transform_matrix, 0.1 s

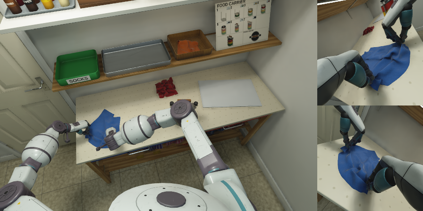R 675 206 845, 3 0 -100, 100 7 3, 0, tips 19 47 155, 27 60 154, 6 60 153. L 786 385 848, 3 -5 -100, -55 83 -6, 0, tips 16 -51 153, 29 -57 153, 4 -64 156. Base. Camera 49 21 2036, 56 -14 -81, -27 -96 -2
right matrix: -0.067 0.997 0.034 0.675 0.998 0.067 -0.004 0.206 -0.006 0.034 -0.999 0.845; gripper: 0.000; thumb: 0.019 0.047 0.155; index: 0.027 0.060 0.154; middle: 0.006 0.060 0.153
left matrix: -0.836 -0.547 0.034 0.786 -0.548 0.835 -0.054 0.385 0.001 -0.064 -0.998 0.848; gripper: 0.000; thumb: 0.016 -0.051 0.153; index: 0.029 -0.057 0.153; middle: 0.004 -0.064 0.156
base: 0.000 0.000 0.000

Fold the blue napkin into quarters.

right matrix: -0.067 0.997 0.031 0.674 0.998 0.067 -0.005 0.204 -0.007 0.031 -0.999 0.850; gripper: 0.001; thumb: 0.024 0.081 0.141; index: 0.029 0.044 0.146; middle: 0.007 0.053 0.149
left matrix: -0.836 -0.547 0.034 0.785 -0.548 0.834 -0.054 0.386 0.001 -0.064 -0.998 0.850; thumb: 0.024 -0.079 0.142; index: 0.029 -0.044 0.147; middle: 0.006 -0.052 0.149
